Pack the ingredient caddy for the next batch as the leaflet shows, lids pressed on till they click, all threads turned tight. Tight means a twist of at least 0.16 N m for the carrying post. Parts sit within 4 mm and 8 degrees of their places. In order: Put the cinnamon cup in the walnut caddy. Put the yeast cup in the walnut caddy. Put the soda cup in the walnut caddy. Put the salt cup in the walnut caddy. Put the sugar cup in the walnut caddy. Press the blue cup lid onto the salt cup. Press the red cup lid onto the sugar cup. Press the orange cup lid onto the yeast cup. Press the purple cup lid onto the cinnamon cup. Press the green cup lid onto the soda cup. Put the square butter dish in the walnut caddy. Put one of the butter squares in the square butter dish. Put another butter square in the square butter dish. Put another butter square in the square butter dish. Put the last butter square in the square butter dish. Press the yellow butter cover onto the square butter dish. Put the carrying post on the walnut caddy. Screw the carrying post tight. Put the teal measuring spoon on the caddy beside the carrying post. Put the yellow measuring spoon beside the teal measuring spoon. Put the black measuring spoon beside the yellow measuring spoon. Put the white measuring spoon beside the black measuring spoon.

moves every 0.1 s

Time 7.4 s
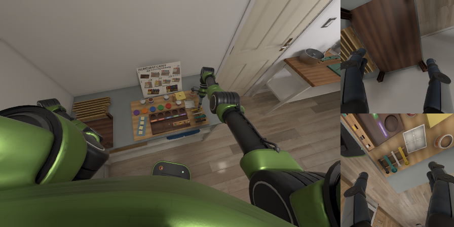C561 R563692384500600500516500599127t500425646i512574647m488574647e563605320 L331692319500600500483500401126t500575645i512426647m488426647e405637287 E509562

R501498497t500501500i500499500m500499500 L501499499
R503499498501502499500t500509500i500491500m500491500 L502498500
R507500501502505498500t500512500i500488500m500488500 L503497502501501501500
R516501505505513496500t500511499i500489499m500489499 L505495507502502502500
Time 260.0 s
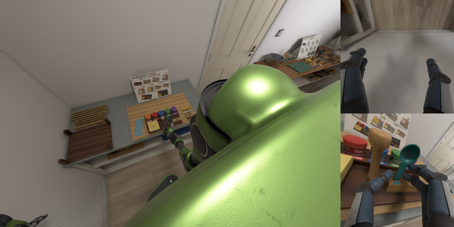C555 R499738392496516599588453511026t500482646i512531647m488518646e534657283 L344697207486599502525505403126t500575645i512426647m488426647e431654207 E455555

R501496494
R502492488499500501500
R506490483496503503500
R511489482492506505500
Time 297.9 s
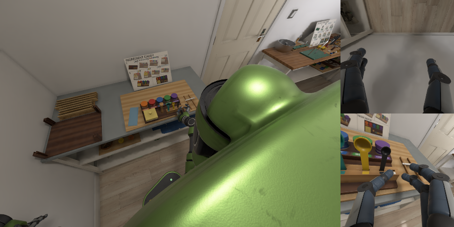C555 R532685393506533594592461508026t500483647i512534647m488516647e531655257 L344697207486599502525505403126t500575645i512426647m488426647e431654208 E455555

R564500507466526520500
R563500514465527521500
R556500527465527521500
R546500541465527521500
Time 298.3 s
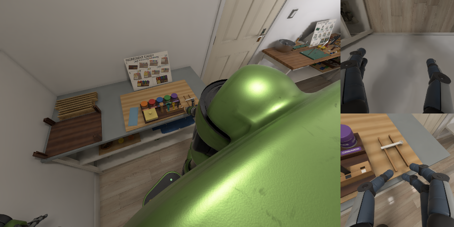C555 R552686397518568571598483491026t500483647i512534647m488516647e533657274 L344697207486599502525505403126t500575645i512426647m488426647e431654207 E455555

R527500553465526521500
R510500561465526521500
R496499565465526521500
R489500565465526521500
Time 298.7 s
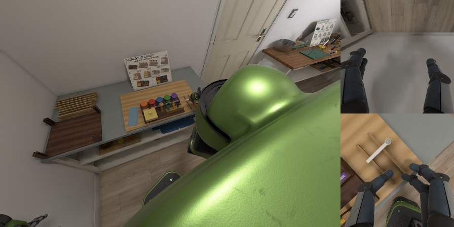C555 R558687414514593534594498466026t500483647i512534647m488516647e542653308 L344697206486599502525505403126t500575645i512426647m488426647e431654207 E455555

R486503560467525520500
R487508552470523518500
R491512537477518514500
R495514521485512510500
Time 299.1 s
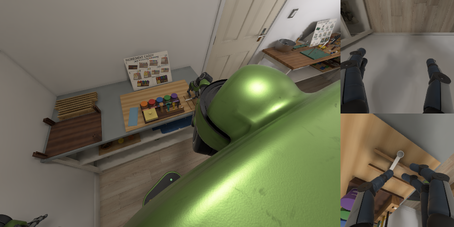C555 R553690431499600498582500443026t500483647i512534647m488516647e549636338 L344697206486599502525505403126t500575645i512426647m488426647e431654207 E455555

R498511508492507506500
R499507501
hold
hold
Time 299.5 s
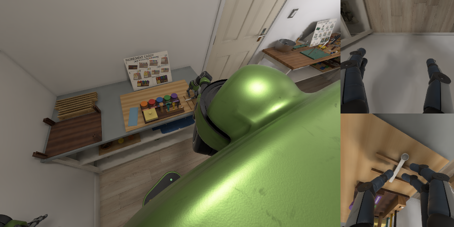C555 R552693433493599491579500438026t500483647i512534647m488516647e550631344 L344697206486599502525505403126t500575645i512426647m488426647e431654207 E455555

R500499499
hold
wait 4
R500504498
R500511497501499501500
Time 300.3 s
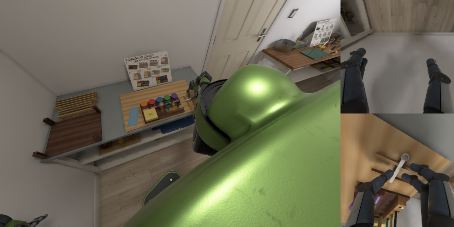C555 R552694433493599491579500438026t500483647i512534647m488516647e550631343 L344697206486599502525505403126t500575645i512426647m488426647e431654207 E455555

R500517497
R500518498
R500512499500500501500
R500506499
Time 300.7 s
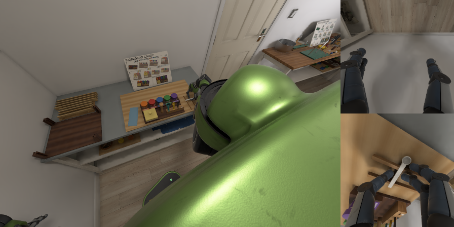C555 R552699433492599492579501439025t500483647i512534647m488515646e550631344 L344697206486599502525505403126t500575645i512426647m488426647e431654207 E455555

Rm500502500
Rm500504500
Rm500505501
Rm500507502
Rt500507499i500502500m500493501
hold
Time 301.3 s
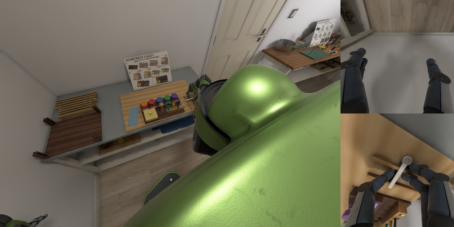C555 R552699433492599491579501439023t500485647i512535647m488515646e551631344 L344697206486599502525505403126t500575645i512426647m488426647e431654207 E455555

Rt500506499m500493501
Rt500503499m500492500
Rt500505498m500491499
Rt500507498m500490498
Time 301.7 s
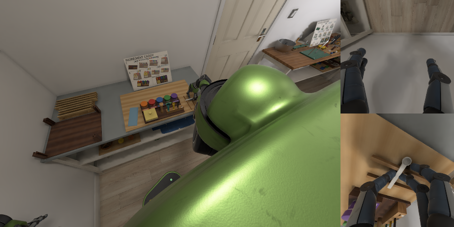C555 R552699433492599491579501439017t500489646i512536647m488509648e550631344 L344697206486599502525505403126t500575645i512426647m488426647e431654207 E455555

Rt500508497m500490496
Rt500510496m500493496
Rt500511495m500496497
Rt500511495m500498497
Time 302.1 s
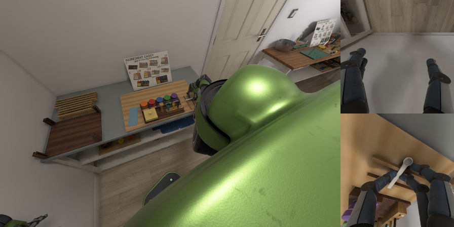C555 R552699433492599491579501439015t500491645i512536647m488510648e550631344 L344697206486599502525505403126t500575645i512426647m488426647e431654207 E455555

hold
hold
hold
R502493499
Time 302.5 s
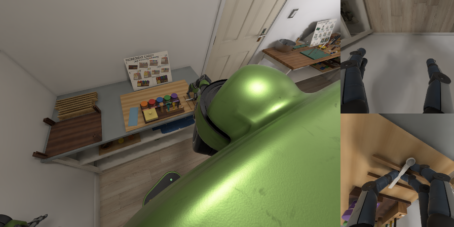C555 R552699433492599491579501439014t500494644i512536647m488513648e551631344 L344697206486599502525505403126t500575645i512426647m488426647e431654207 E455555

R501486499503498499500
R500474498510492495500
R499465495519485491500
R496458492527479488500t500492503
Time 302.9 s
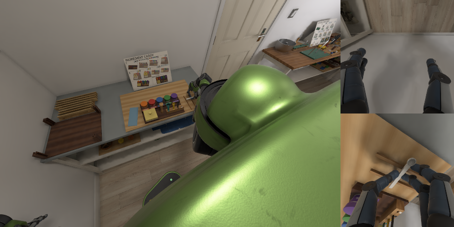C555 R552693433496600500583503445013t500496643i512536647m488515648e549635339 L344697206486599502525505403126t500575645i512426647m488426647e431654206 E455555

R495454489531476486500t500487505
R492452486533474485500t500485505
R489453483534474484500
R485457478534473484500t500502500
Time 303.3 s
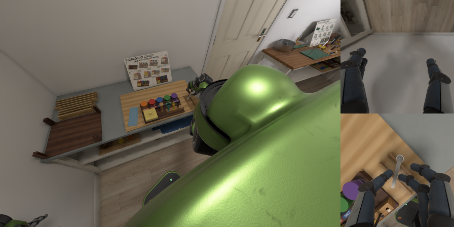C555 R551678431507593535595504470025t500481649i512536647m488508646e545646324 L344697206486599502525505403126t500575645i512426647m488426647e431654207 E455555

R481463473534473484500t500508497m500499500
R477473467535473484500t500509497m500499500
R474482463535473484500t500506498
R472491460535473484500
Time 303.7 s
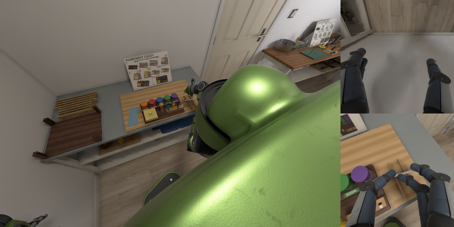C555 R544668422507571570600492499016t500489646i512536647m488507646e540654303 L344697206486599502525505403126t500575645i512426647m488426647e431654207 E455555

R471498459535473484500
R471505459535473484500
R472511460535473484500
R476519464534474485500
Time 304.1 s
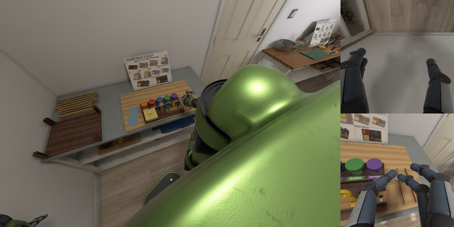C555 R534668410492540591593470521014t500490646i512536647m488507646e535658281 L344697206486599502525505403126t500575645i512426647m488426647e431654207 E455555

R480525470532476486500
R487526480525481489500
R493522489518487492500
R498515495
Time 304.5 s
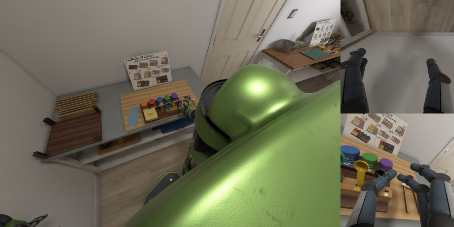C555 R529675403474513596582450529014t500490646i512536647m488507646e532657272 L344697207486599502525505403126t500575645i512426647m488426647e431654207 E455555

R500509498
R501505499
hold
R501501499500499500500
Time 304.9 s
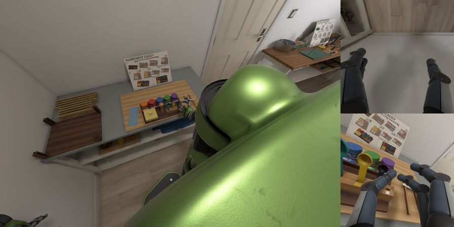C555 R528678402472510595580447529014t500490646i512536647m488507646e532657272 L344697206486599502525505403126t500575645i512426647m488426647e431654207 E455555

hold
hold
R500500500500500500500
hold
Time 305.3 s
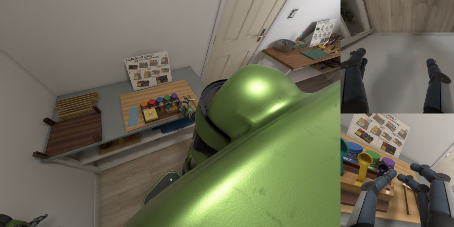C555 R528678402471510595580447530014t500490646i512536647m488507646e532657273 L344697206486599502525505403126t500575645i512426647m488426647e431654207 E455555

hold
R501500499
hold
hold
R502500499
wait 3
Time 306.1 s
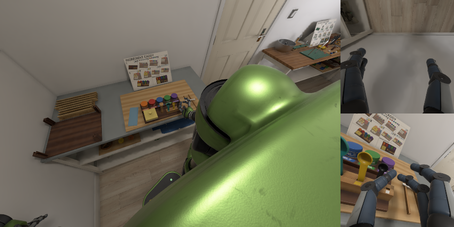C555 R529678402471510595580447530014t500490646i512536647m488507646e532657273 L344697206486599502525505403126t500575645i512426647m488426647e431654207 E455555

R500495500497503502500
R501489500493506504500
R502477503486513508500
R505467506480518512500
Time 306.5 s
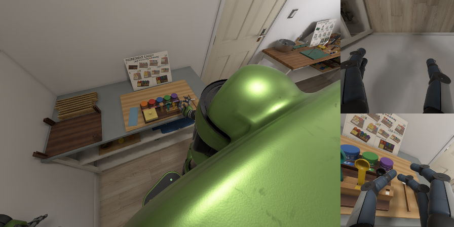C555 R529674403478518596584454528014t500490646i512536647m488507646e532657271 L344697206486599502525505403126t500575645i512426647m488426647e431654207 E455555

R511461514474524516500
R518463522471527518500
R525471530469529519500
R530481535468530519500
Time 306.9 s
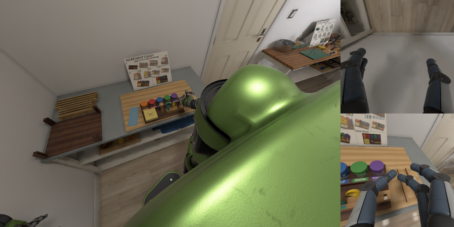C555 R535664410500546589597478512014t500490646i512536647m488507646e534658279 L344697207486599502525505403126t500575645i512426647m488426647e431654207 E455555

R532491538467530519500
R533498539467530520500
R532508537467530520500
R530517535468530519500
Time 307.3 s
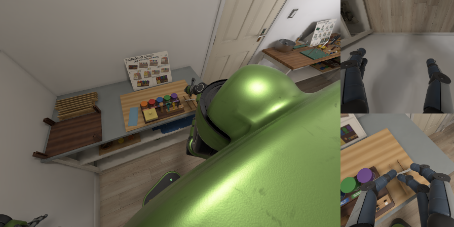C555 R546665422512576564599499483014t500490646i512536647m488507646e539655302 L344697206486599502525505403126t500575645i512426647m488426647e431654207 E455555

R525527530468530519500
R520535524468530519500
R515541518468530519500
R512545514468529519500
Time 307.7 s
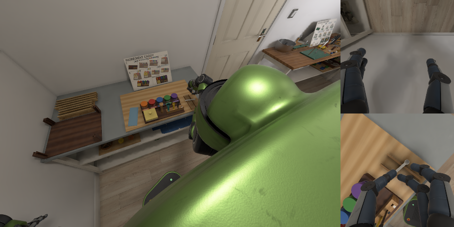C555 R552677429509595528586507450014t500490646i512536647m488507646e544648321 L344697206486599502525505403126t500575645i512426647m488426647e431654207 E455555

R508545509469528518500
R506542506472526517500
R503534503478520513500
R502525501486513509500
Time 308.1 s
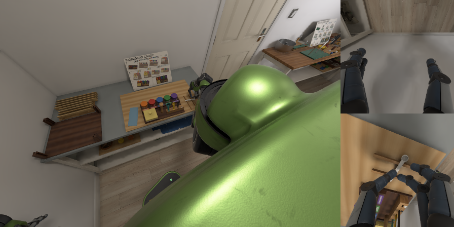C555 R553691431494600498569502427014t500490646i512536647m488507646e548639334 L344697206486599502525505403126t500575645i512426647m488426647e431654207 E455555

R501514500493507504500
R500506499
hold
R500499498500500500500
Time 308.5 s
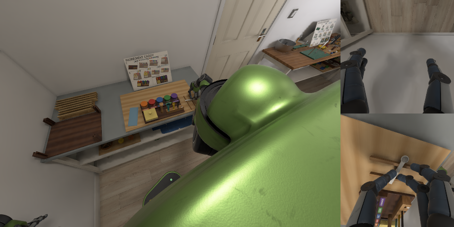C555 R553694431492599494566501425014t500490646i512536647m488507646e549637337 L344697206486599502525505403126t500575645i512426647m488426647e431654207 E455555

R500499499
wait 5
R499498498
hold
R499498498
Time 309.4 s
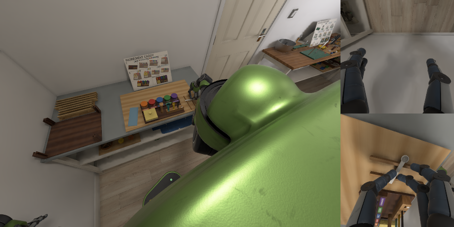C555 R553693431492599494566501425014t500490646i512536647m488507646e549637337 L344697206486599502525505403126t500575645i512426647m488426647e431654207 E455555

R500498499
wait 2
Rt500494500i500503500m500510501
hold
Ri500503500
